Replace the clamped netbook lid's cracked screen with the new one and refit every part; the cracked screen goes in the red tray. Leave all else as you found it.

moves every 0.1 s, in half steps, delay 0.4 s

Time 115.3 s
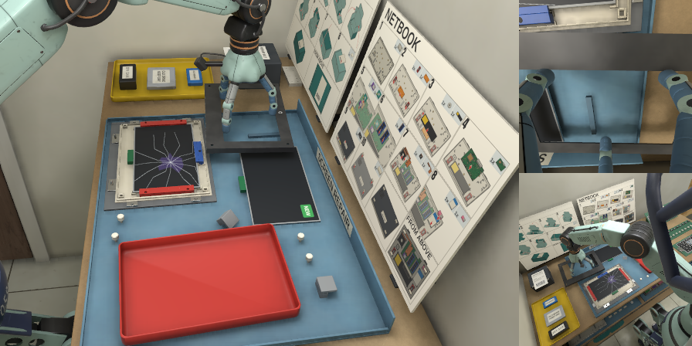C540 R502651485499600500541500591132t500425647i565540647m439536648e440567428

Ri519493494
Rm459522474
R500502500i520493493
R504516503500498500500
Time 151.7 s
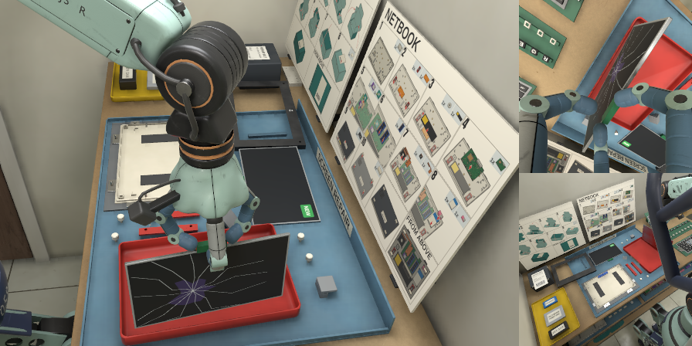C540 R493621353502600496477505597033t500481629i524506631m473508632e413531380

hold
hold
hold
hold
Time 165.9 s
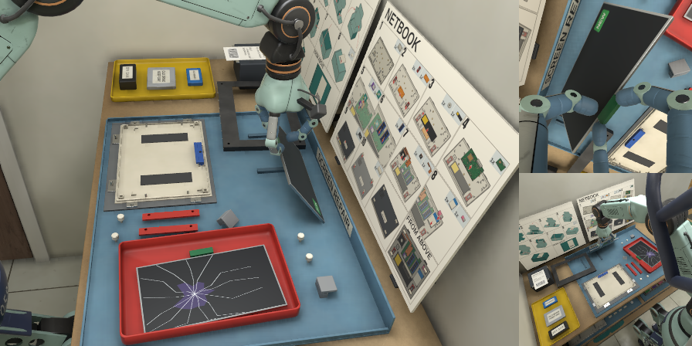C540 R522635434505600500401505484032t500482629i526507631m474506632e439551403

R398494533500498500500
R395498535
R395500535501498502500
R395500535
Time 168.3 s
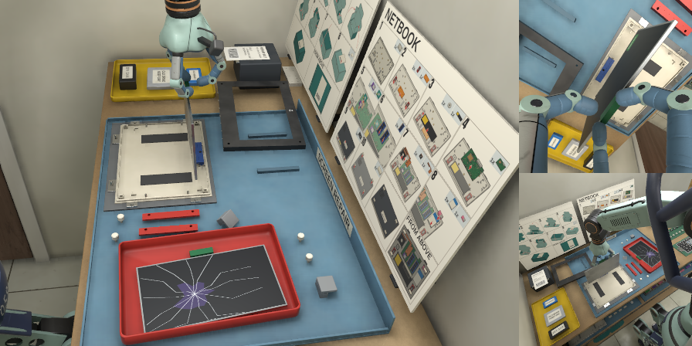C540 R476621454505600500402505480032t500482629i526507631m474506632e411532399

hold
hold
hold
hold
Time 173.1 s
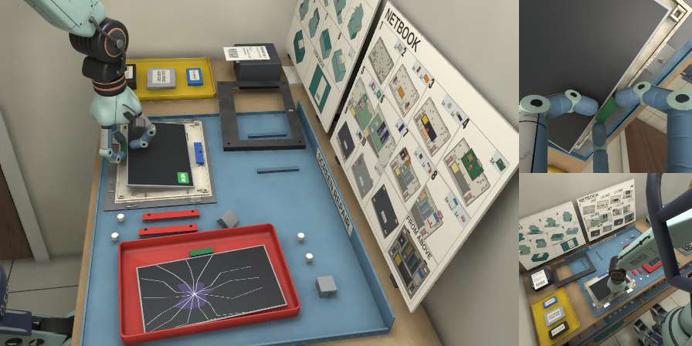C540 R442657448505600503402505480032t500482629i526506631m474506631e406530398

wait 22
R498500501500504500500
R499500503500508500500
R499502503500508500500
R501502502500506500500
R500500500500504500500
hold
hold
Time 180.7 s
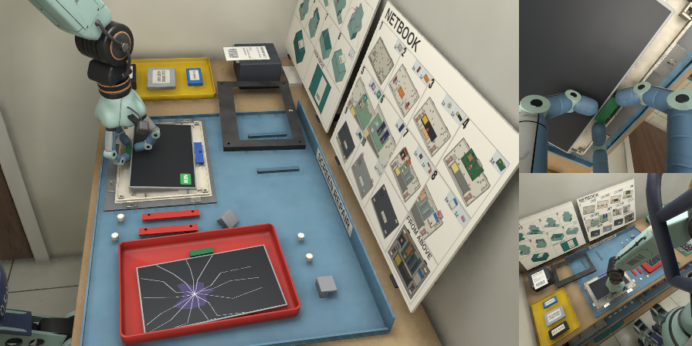C540 R444659449505600503402505483032t500482629i526506631m474506631e409532400

hold
hold
hold
hold
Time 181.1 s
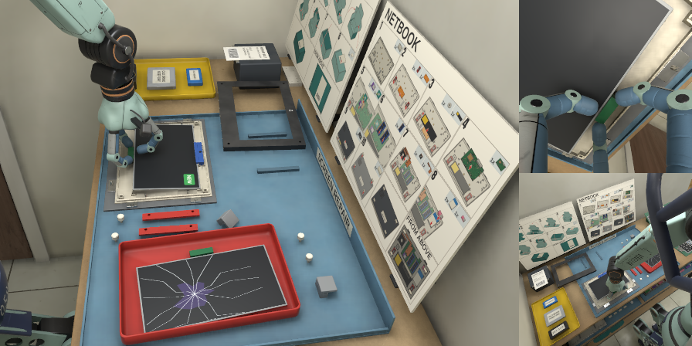C540 R445660449505600503402505483032t500482629i526506631m474506631e409532401

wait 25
R502502499
R502506499
hold
R502504499
R501504502
hold
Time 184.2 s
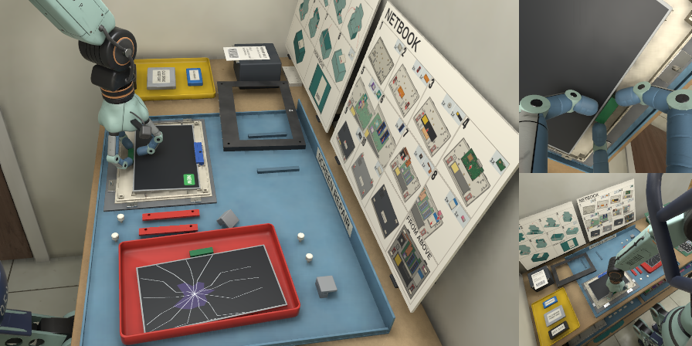C540 R445661449505600503402505484032t500482629i526506631m474506631e410532402

R501502502
hold
hold
hold
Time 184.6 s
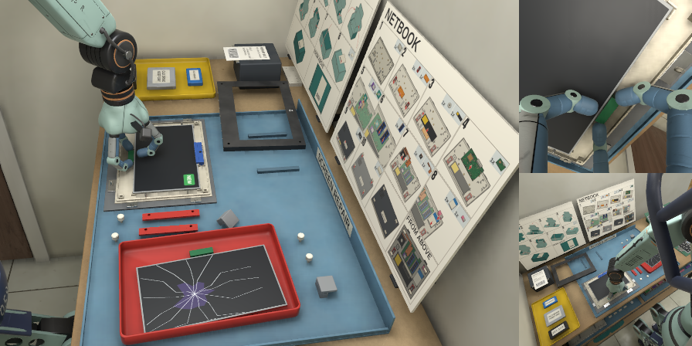C540 R445662449505600503401505484032t500482629i526506631m474506631e411533402

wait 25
R500500500t500498501i484496492m515495492
R500496500t500493503i492500497m508499497
Rt500487505i502505503m498505503
Rt500487505i506508505m494507504
Ri507509504m493508504
R500496500t500495502i503510503m497509503
R500478500i500506500m500506500
R503458496500506500500i499502500
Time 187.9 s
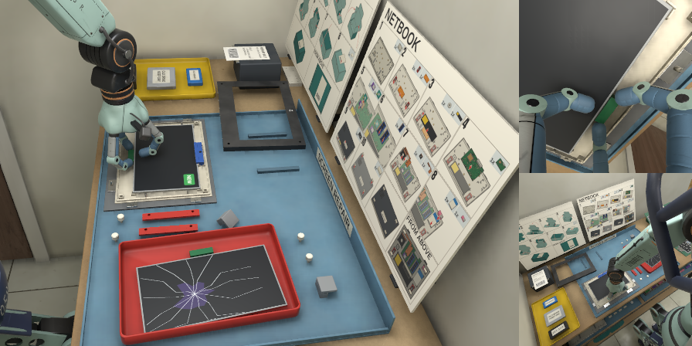C540 R445662449505600503402505484037t500475632i526506632m474507632e410533402

R509450482501532502500
R513452472502554504500
R510470480501540502500
R503488492
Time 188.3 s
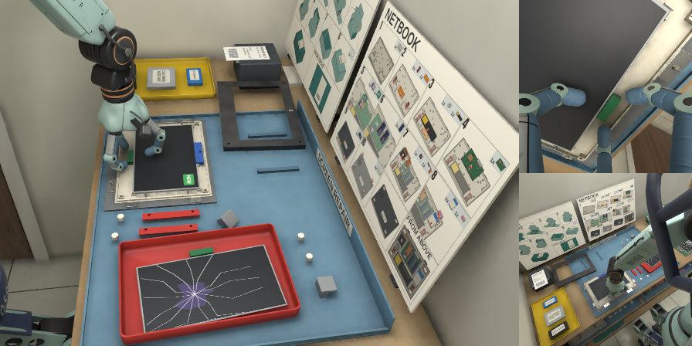C540 R445660449505600503401505484054t500466635i530518636m469517636e409532401

hold
hold
R505502491500516500500t500499502i504503506m496502507
R511502481501536502500t500484511i515509511m485508512
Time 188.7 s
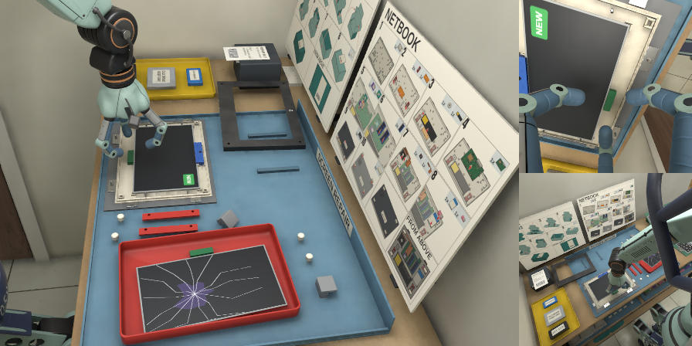C540 R447651445505600503401504511054t500465636i530517636m470518635e404529394

R517500470503558501500t500473511i524514510m476514510
R519500460503574501500t500465507i529517505m471517505
R520500455503584501500t500475501
R522500454503586501500
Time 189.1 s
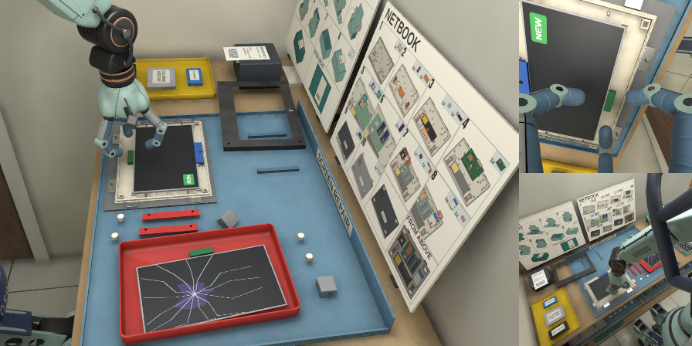C540 R447651444505600502401504516056t500465636i531518637m469518637e404529394

R522500454504588500500
R520500455504586500500
R520500455502586499500
R522500454502586499500
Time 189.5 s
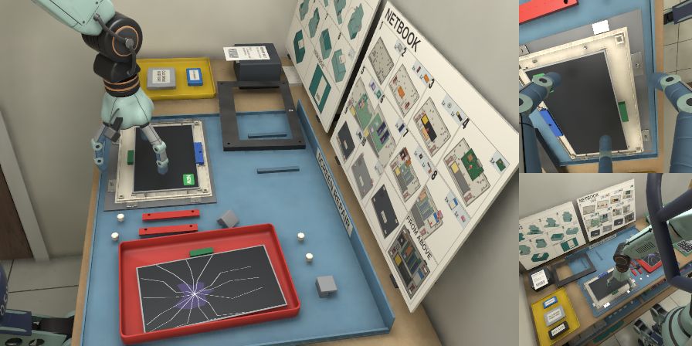C540 R451651436505600502422503563124t500430647i561535647m439535647e403528391

R522500454501588497500
R522500454501588497500
R522500454503588496500
R522500454501586497500
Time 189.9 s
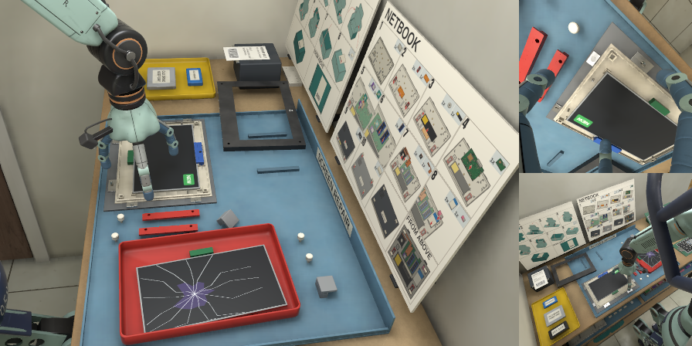C540 R456651426506600501477500597133t500426646i564537647m436537647e402527389

R520500455500586496500
R520500455500586496500
R522500454498588496500
R522500454498588496500
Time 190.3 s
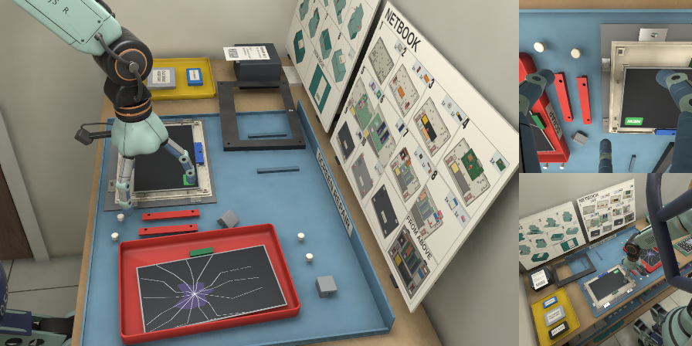C540 R461651416508600498542498591133t500426646i564537646m436537647e401527388

R523502456498586496500
R522502454496586497500
R521504457496582497500
R518510463496570497500
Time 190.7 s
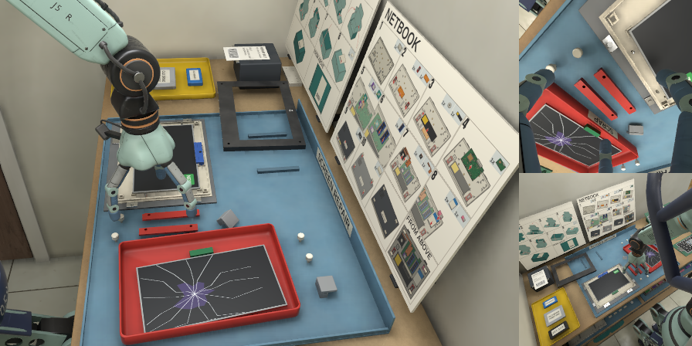C540 R465651405508599493589496546133t500426646i564537646m436537647e403528388

R510524480499542498500
R504536494500516500500
R500526500
hold
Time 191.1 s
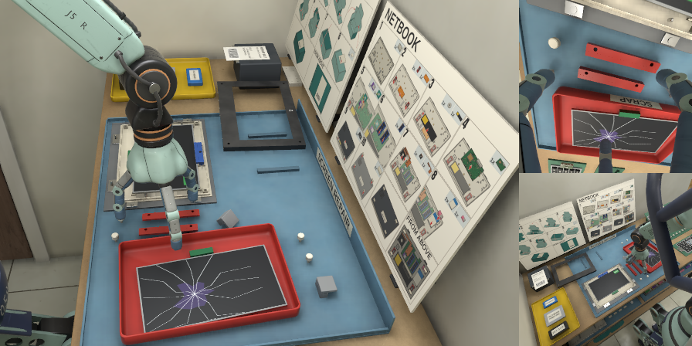C540 R470651395503599487599495484133t500426646i564537646m436537647e407529388

hold
hold
R503506496499498498500
R504512494
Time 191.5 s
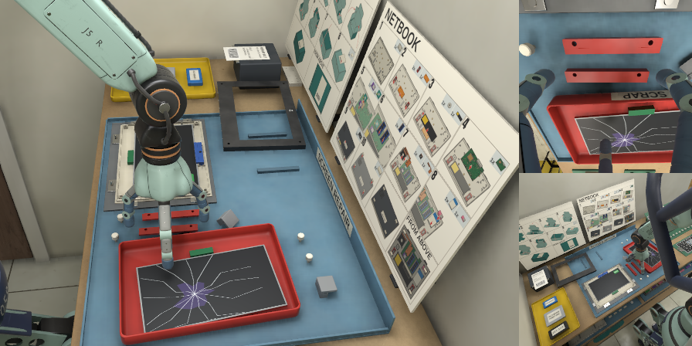C540 R471657393501599486593494465133t500426646i564537646m436537647e413531389

R502514495
R502514499
R500508500
hold
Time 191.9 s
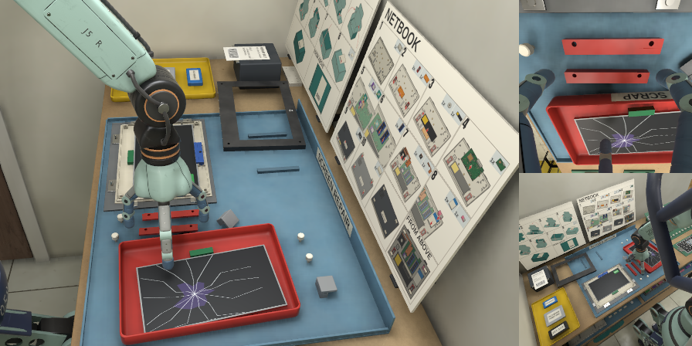C540 R471657393501599486594494465133t500426646i564537646m436537647e413531389

hold
Rt500511503i492495502
hold
Rt500512503i492495502
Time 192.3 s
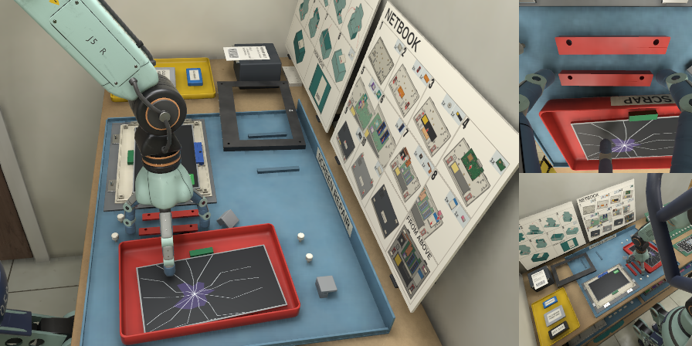C540 R472660392502599486594493466133t500426646i564537646m436537647e415532389

Rt500511502i492495502
Rt500512502
Rt500512502
Rt500512501
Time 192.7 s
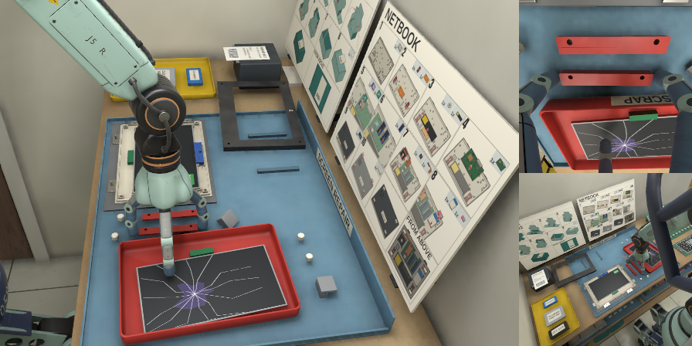C540 R472660392502599486594493466124t500433648i560534648m436537647e415532389

Rt500511501
hold
hold
R500492500
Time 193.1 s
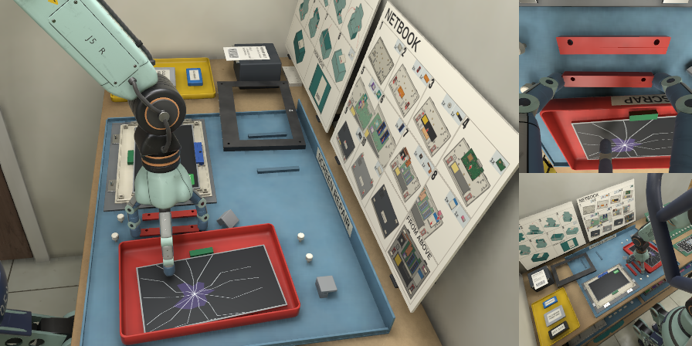C540 R472660392502599486594493466122t500437650i558537648m436537647e415532389

R501480502
R500464504
R498454514
R490464553
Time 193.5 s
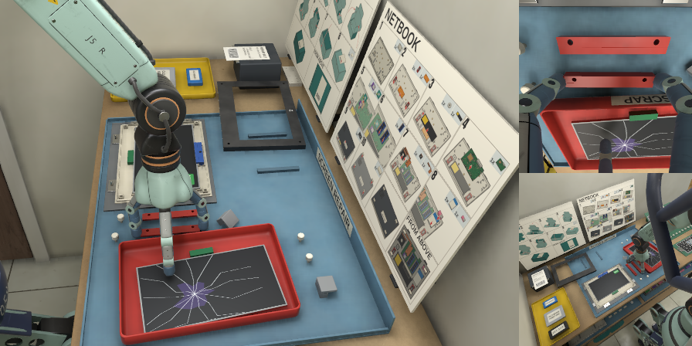C540 R472659392502599486594493466121t500439650i559538648m436537647e415532389

R483482595
R478494617
R475500620501500502500
R478502621
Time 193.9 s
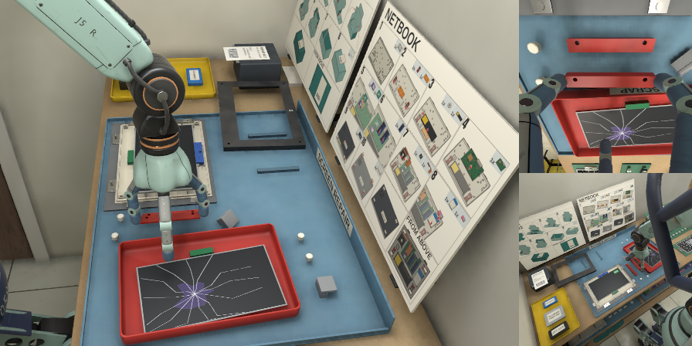C540 R471653393502599486594493466121t500440651i559538648m436537647e410530388

R478502621
R476502622
R476502622
R478502621501502502500
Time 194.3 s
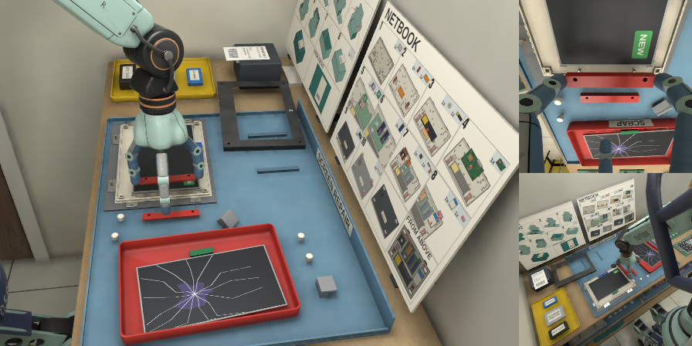C540 R467650416502599485594493466121t500440651i559538648m436537647e410531393

R478502621
R476502618
R478504608
R486516573
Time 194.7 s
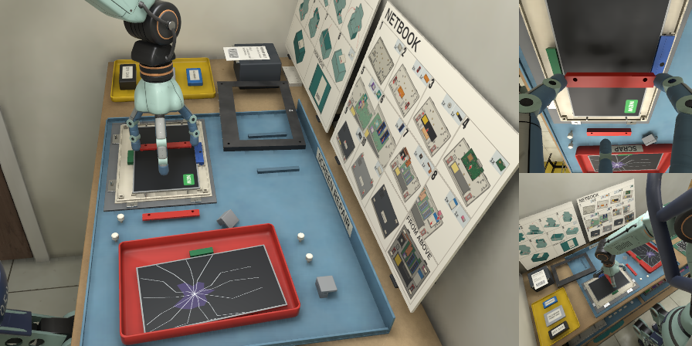C540 R462650446502599485594493466121t500440651i559538648m436537647e414534403

R495528536503500501500
R499522512
hold
hold
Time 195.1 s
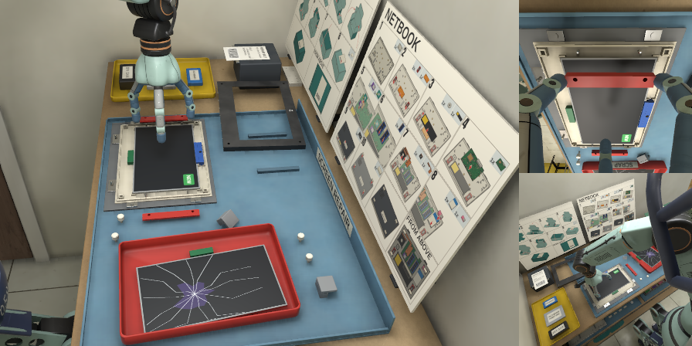C540 R458650467501599485593493465121t500440651i559538648m436537647e417541417

hold
R496502502
R495504503499498498500
R496508502
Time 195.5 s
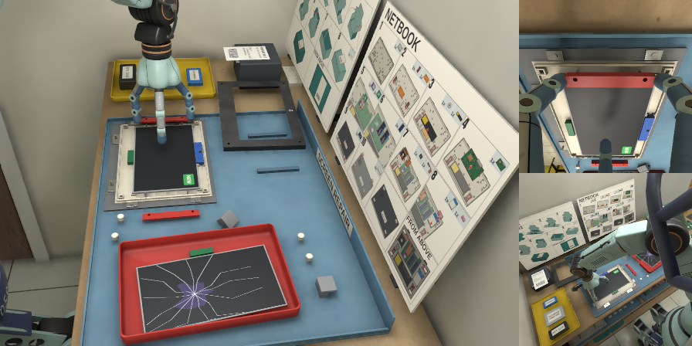C540 R457654472501599486593494465121t500440651i559538648m436537647e419544420

R498508501
R500508500
R500508500
R500510500
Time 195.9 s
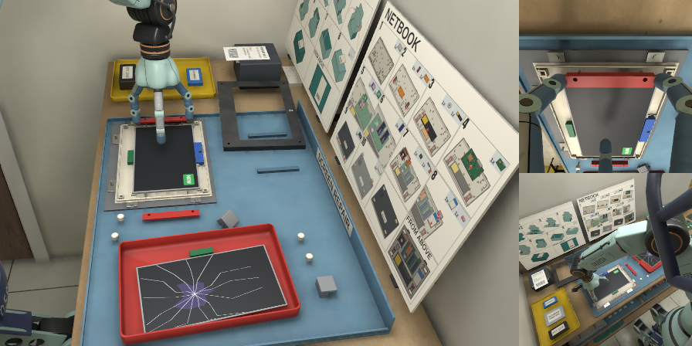C540 R457655473502599485594493466121t500440651i559538648m436537647e419544421

hold
R500504500
hold
hold
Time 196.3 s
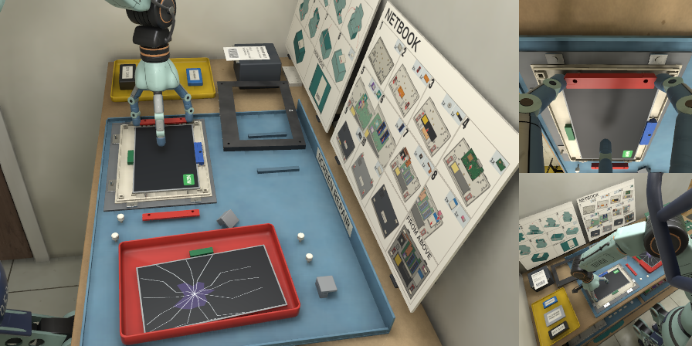C540 R457656473502599486594493466121t500440651i559539648m436537647e419544421

R497502499t500504500i496495501
R495500498t500501500i500500501
R495500498t500498500i502501500m498501500
R497496499t500497500m499500500
R499478498m501500500
R502462490t500496500m501499500
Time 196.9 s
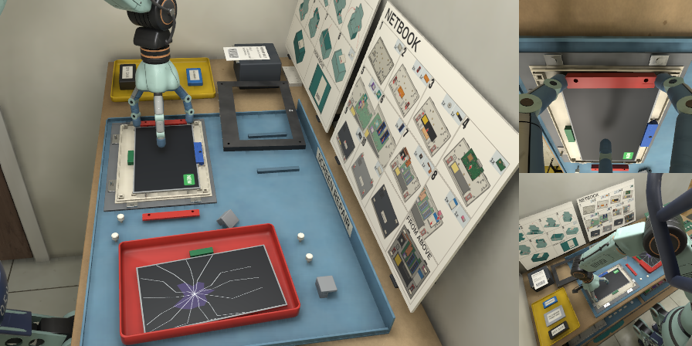C540 R456657473501599486594494466121t500441651i560540647m436537647e419545422

R511466453t500492499i501498500
R520482422t500490498i502497500
R514494440t500491497i502497499
R506498480500500500500t500494497
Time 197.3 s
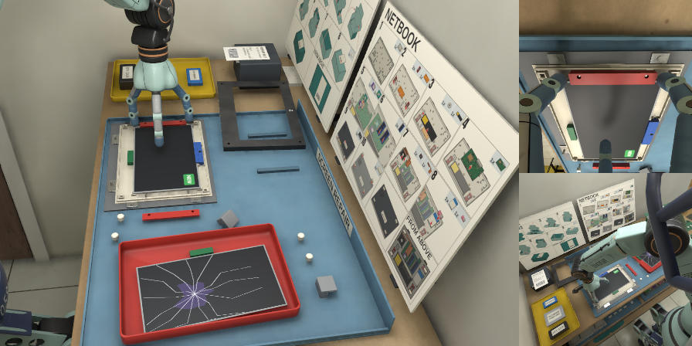C540 R456656472502599485594493466125t500439651i562541647m434538647e418544420

R500500500i502499499
hold
R501500497i501500500
R505500482
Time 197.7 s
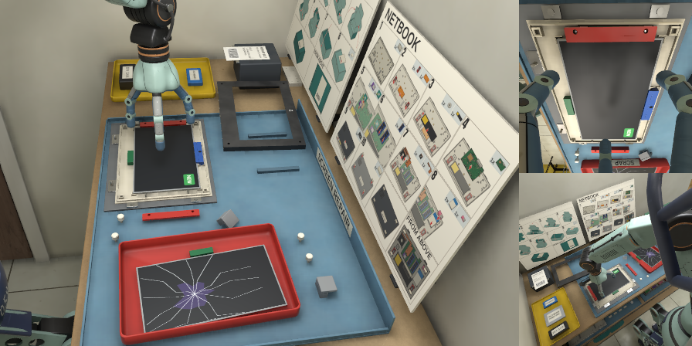C540 R458650461502599486594493466131t500429649i563538647m435537647e416538412

R510500460
R516500432
R521500410
R524500398
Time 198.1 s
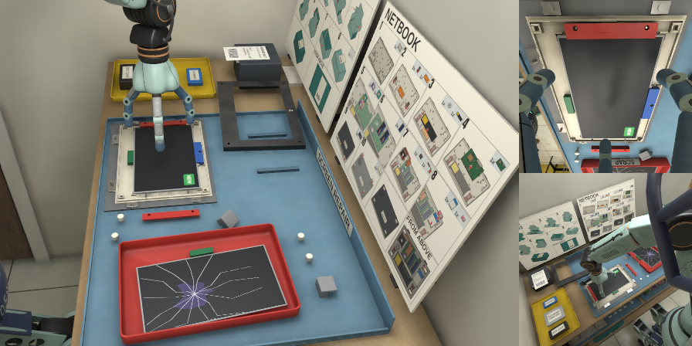C540 R458650460502599486594493466133t500426647i565537646m435537647e416538412

R524500393
R525500390
R526502392
R526502392
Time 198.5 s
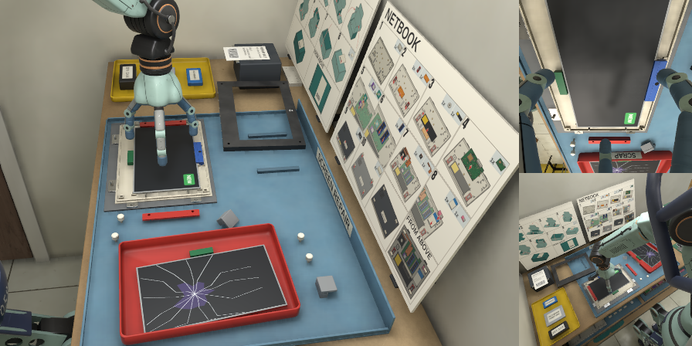C540 R461650450502599486594493466134t500426647i565537647m435537647e415535405

R522502394
R521506404
R517512425
R511524457
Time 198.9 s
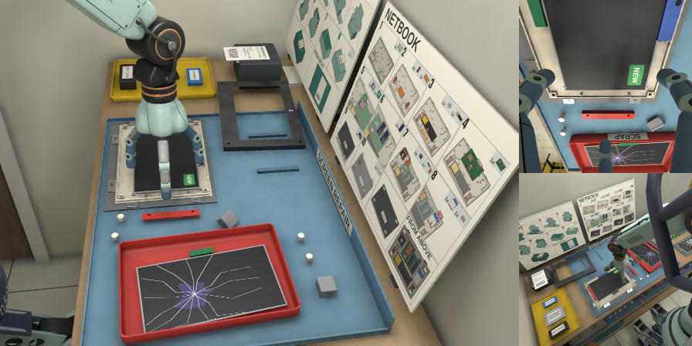C540 R466651426502599486594494466134t500426647i565537647m435537647e412532395

R505532487
R502522499
R501508502500498500500
R498502501
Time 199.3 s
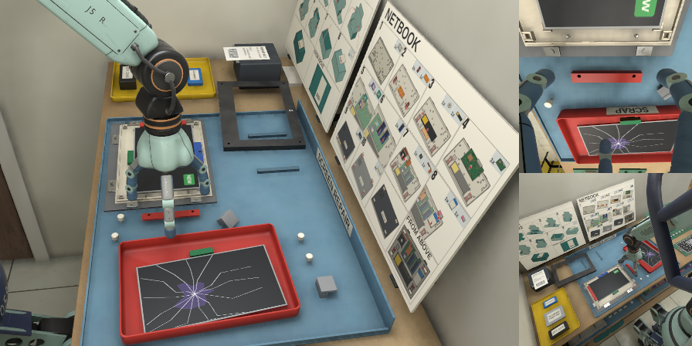C540 R471652403502599487594494466134t500426647i565537647m435537647e411531390

R498500501500500500500
R500500500
R500506500
R499514498
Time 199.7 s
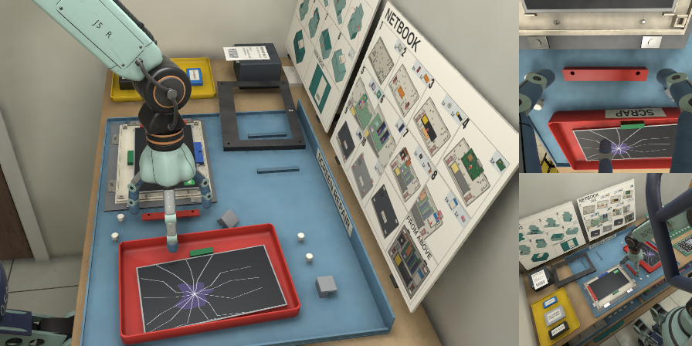C540 R472657401502599486594494466134t500426647i565537647m435537647e414532391

R499516498
R500514500
hold
hold
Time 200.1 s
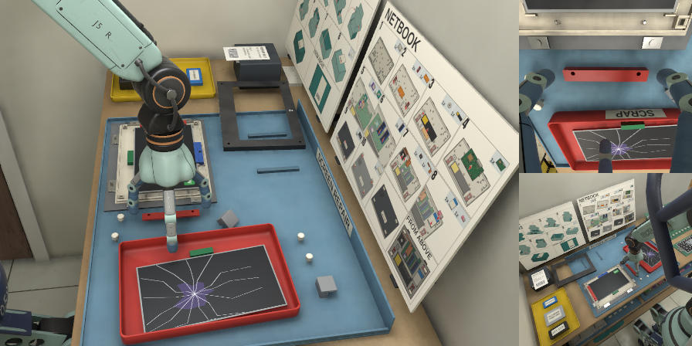C540 R472657401502599486594494466134t500426647i565537647m435537647e414532391

hold
Rt500508502i492496502
Rt500512503
Rt500512503i492495502
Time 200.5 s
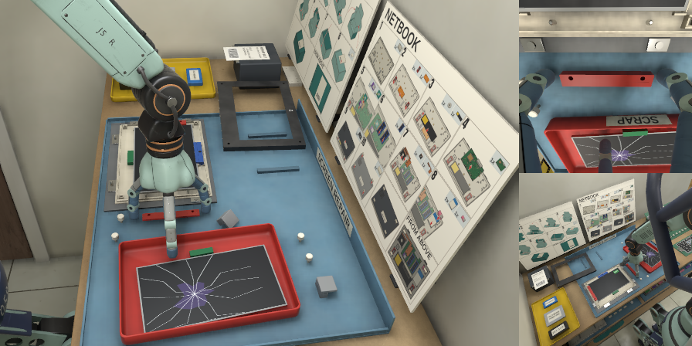C540 R471660401502599486594494466134t500426647i565537647m435537647e416533392

Rt500509502i492495502
Rt500510502
Rt500512502
Ri494494501
hold
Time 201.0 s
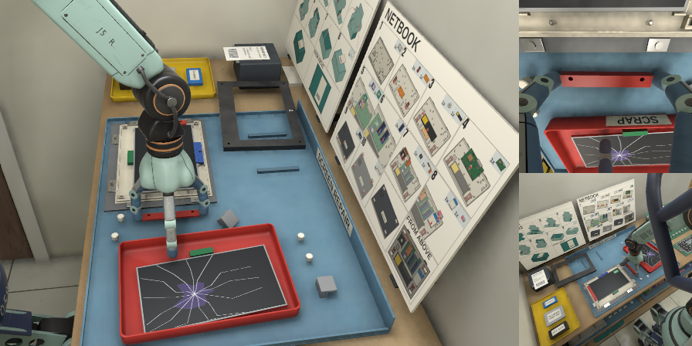C540 R471660401502599486594494466124t500433649i559535648m435537647e416533392

R502502499
Rt500509501
hold
hold
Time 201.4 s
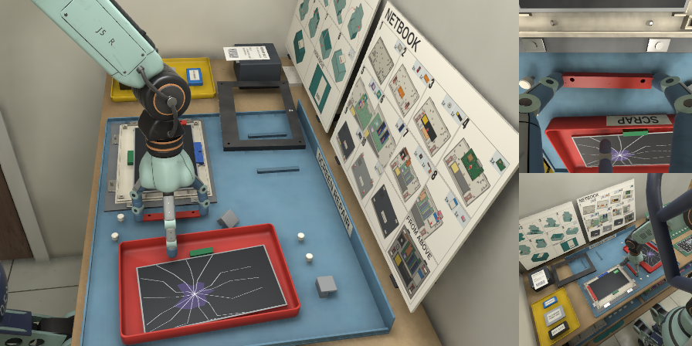C540 R471660401501599486594494466122t500437651i558537648m435537647e416533392

R500492500
R500480500499498498500
R501468502499494498500
R500460504500486500500
R497464512500460500500
R494476520500436500500
